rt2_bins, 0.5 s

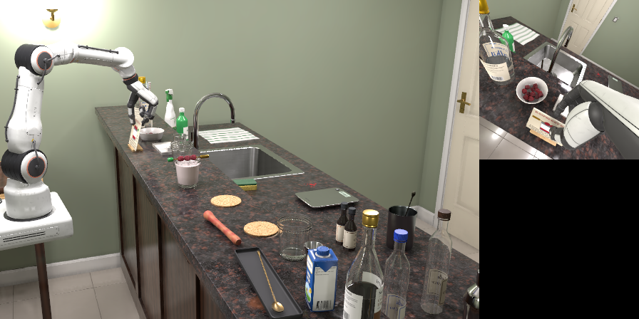R 565 308 119, -21 19 -96, 97 -8 -23, 9, tips 22 45 177, 30 87 178, 2 62 106, -14 57 94, -31 56 84. Base. Camera -122 -1878 647, 45 84 -29, 88 -47 1

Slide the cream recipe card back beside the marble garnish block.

0 128 128 128 128 128 128 254 128 133 128 128 125 128 128 128 128 128 128 128 128 128 128 128 128 128
